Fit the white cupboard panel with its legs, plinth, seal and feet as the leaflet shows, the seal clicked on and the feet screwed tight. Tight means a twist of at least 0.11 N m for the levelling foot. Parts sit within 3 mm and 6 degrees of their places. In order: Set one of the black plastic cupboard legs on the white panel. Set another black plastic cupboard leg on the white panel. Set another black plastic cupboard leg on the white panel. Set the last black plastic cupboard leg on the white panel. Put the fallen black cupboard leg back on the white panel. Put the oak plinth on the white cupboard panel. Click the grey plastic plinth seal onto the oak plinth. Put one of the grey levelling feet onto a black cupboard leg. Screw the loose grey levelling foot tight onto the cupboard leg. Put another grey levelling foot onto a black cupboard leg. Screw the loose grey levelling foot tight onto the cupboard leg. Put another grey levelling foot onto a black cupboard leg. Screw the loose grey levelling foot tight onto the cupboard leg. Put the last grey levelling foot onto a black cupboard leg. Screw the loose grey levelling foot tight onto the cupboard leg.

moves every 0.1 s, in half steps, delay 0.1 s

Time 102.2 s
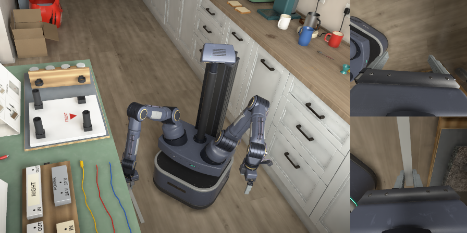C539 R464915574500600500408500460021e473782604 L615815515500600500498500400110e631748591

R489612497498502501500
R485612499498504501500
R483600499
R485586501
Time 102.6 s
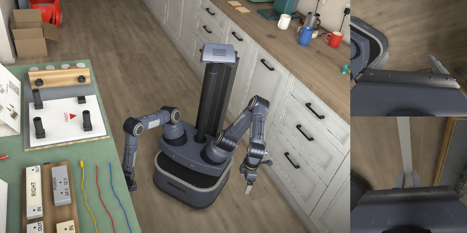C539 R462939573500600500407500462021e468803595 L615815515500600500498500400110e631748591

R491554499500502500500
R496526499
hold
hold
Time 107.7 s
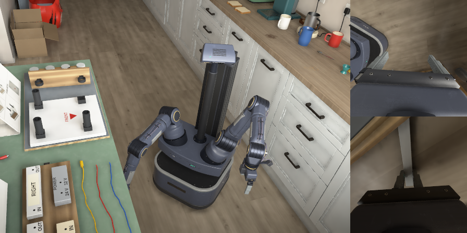C539 R456968573500600500514500599021e476835586 L615815515500600500498500400110e631748591

R500498500498526501500
R500500500500526500500
R500500500500526500500
R499498498500526500500
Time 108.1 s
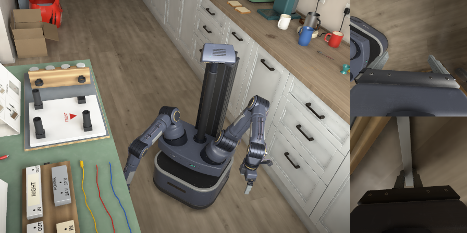C539 R456968573500600500533500594021e477835585 L615815515500600500498500400110e631748591

R500498500500526500500
R500498500500526500500
R498498501501526502500
R500498500501526502500
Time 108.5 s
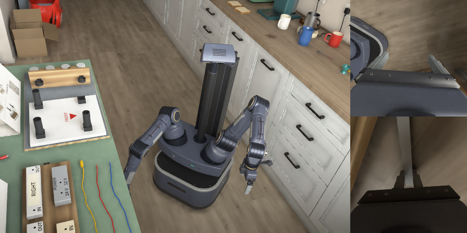C539 R456968573500600500550500586021e478835584 L615815515500600500498500400110e631748591

R500498500500524500500
R500500500500522500500e511506494
R500500500500520500500
R502498499500520500500
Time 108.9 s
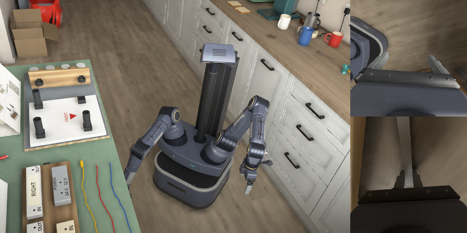C539 R456968573500600500564500577021e480836583 L615815515500600500498500400110e631748591

R501498502500520500500
R501498502500518500500
R500500500500518500500
R498498501498516501500
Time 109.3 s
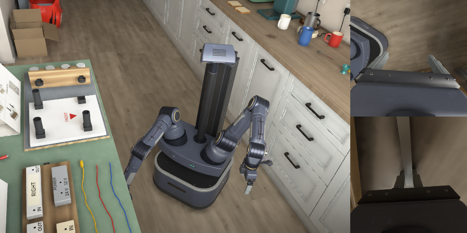C539 R456968573500600500574499567021e481836583 L615815515500600500498500400110e631748591

R500498500499514503500
R500498500501514502500
R500500500500512500500
R500498500500506500500
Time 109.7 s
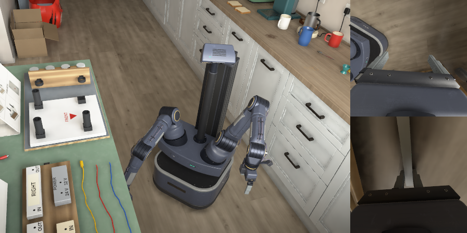C539 R456968573500600500581500558021e482836582 L615815515500600500498500400110e631748591

R500498500500502500500
hold
hold
hold
R506498506
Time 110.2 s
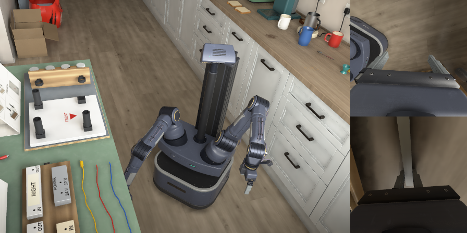C539 R456968573500600500582500557021e482836582 L615815515500600500498500400110e631748591

R513498513500502500500
R516498518
R520500521
R522500522500502500500
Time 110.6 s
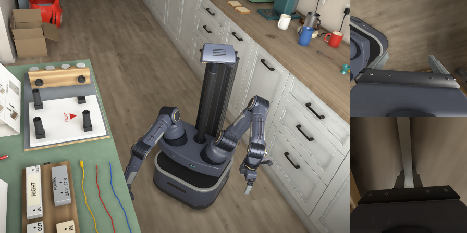C539 R458968576500600500583500556021e481835583 L615815515500600500498500400110e631748591

R520498521
R520498521
R520498523
R520500521500502500500
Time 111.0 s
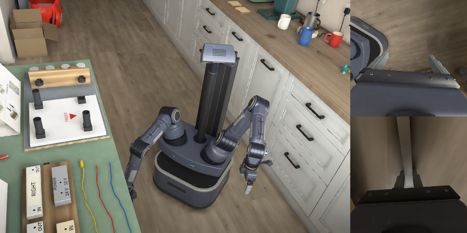C539 R463968580500600500583500556021e479833584 L615815515500600500498500400110e631748591

R519498519
R520500523502502499500
R522498522502502499500
R519500519500502500500
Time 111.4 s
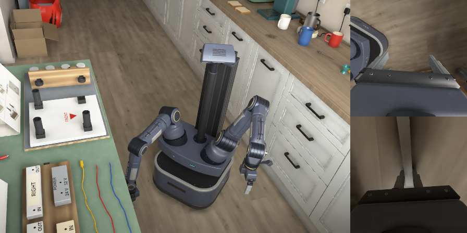C539 R467968584500600500584500555021e476832586 L615815515500600500498500400110e631748591

R516498518
R513498515500502500500
R513498513
R512500511
